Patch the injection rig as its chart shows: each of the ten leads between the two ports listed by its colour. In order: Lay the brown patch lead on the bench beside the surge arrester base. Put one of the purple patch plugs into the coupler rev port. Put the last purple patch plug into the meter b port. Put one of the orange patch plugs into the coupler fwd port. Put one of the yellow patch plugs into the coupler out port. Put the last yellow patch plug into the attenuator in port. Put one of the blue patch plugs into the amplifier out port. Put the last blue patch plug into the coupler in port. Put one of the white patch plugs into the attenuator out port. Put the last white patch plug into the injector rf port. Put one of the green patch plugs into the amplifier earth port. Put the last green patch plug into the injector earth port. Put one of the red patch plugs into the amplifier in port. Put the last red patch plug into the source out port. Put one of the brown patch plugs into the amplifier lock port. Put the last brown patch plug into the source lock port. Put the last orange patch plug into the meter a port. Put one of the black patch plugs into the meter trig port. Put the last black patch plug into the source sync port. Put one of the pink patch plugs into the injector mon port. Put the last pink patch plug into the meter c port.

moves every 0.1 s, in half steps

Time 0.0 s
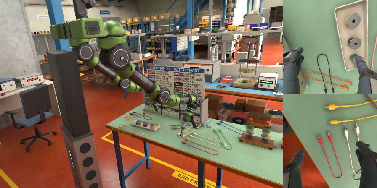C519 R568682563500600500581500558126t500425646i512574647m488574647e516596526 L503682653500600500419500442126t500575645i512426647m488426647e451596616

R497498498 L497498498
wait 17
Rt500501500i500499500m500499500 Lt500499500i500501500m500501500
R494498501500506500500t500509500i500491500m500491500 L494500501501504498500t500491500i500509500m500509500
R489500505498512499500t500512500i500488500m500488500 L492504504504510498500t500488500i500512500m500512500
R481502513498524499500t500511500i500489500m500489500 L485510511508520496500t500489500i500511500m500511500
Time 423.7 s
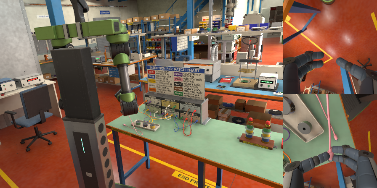C519 R454676644485596524411497455004t500491626i512512630m488512631e467617539 L357672686498596527400500492027t500523629i512479631m488479631e349621590

R629426544499566503500
R637440541499566503500
R644450536497564503500
R648466533497564503500
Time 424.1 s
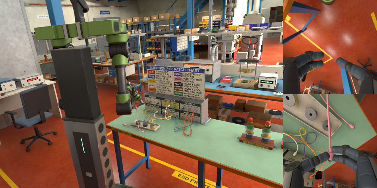C519 R476665651492596527401494490004t500491626i512512630m488512631e458620549 L357672686498596527400500492027t500523629i512479631m488479631e349621590

R653478529497562503500
R655490526499560503500
R656498525499558503500
R655508528499554503500
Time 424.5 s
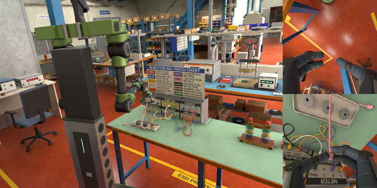C519 R500663656498596528403491524004t500491626i512512630m488512631e457623564 L357672686498596527400500492027t500523629i512479631m488479631e349621590

R650518532499550503500
R638532539499542503500
R618544544499534503500
R589550546
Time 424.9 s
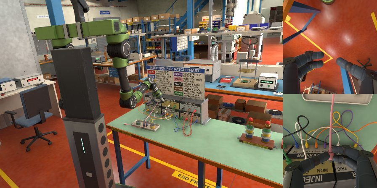C519 R523667662503596527412489547004t500491625i512512630m488512631e464622580 L358672686498596527400500492027t500523629i512479631m488479631e349621590

R563552543499512498500
R538542535
R522532524
hold
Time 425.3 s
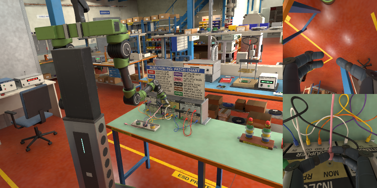C519 R532675668504596526415490551004t500491625i512512630m488512631e470621589 L358672686498596527400500492027t500523629i512479631m488479631e349621590

R502508506t500515490i500486491m500483490
Rt500512493i500488493m500486492
hold
hold
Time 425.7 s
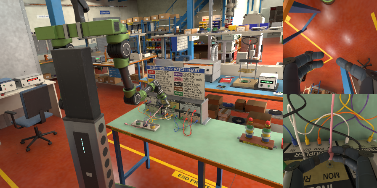C519 R533676669505596526415490552004t500491626i512512631m488512631e470620589 L358672686498596527400500492027t500523629i512479631m488479631e349621590

R502498499499498503500
R503498503497500503500
R507496506493500505500
R507496508493502505500
